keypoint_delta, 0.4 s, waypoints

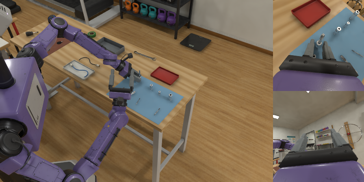R -88 748 886, 10 -66 74, 99 0 -14, 80. L -19 1000 1133, 75 66 -2, -2 -1 -100, 30. Camera 1030, -2 70 71, 100 3 0

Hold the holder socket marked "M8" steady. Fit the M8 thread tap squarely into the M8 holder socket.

R500500502502500499501499498 L450460500499500468501500532
